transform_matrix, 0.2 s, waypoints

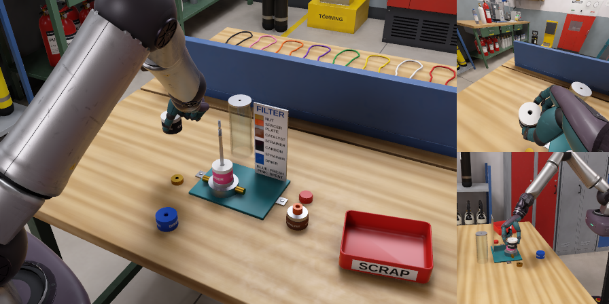R 593 258 147, -16 47 -87, 95 31 0, 27, tips 15 17 124, 15 74 125, 7 45 64, -10 42 57, -22 41 52. Base. Camera -23 -532 762, 58 57 -59, 68 -73 -5
matrix: -0.271 0.949 -0.159 0.593 0.822 0.314 0.475 0.258 0.501 -0.002 -0.866 0.147; gripper: 0.027; thumb: 0.015 0.017 0.124; index: 0.015 0.074 0.125; middle: 0.007 0.045 0.064; ring: -0.010 0.042 0.057; little: -0.022 0.041 0.052
base: 0.000 0.000 0.000

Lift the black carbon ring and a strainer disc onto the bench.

matrix: -0.257 0.955 -0.151 0.587 0.826 0.298 0.478 0.288 0.501 -0.002 -0.865 0.081; gripper: 0.012; thumb: 0.015 0.025 0.123; index: 0.016 0.066 0.124; little: -0.021 0.041 0.052
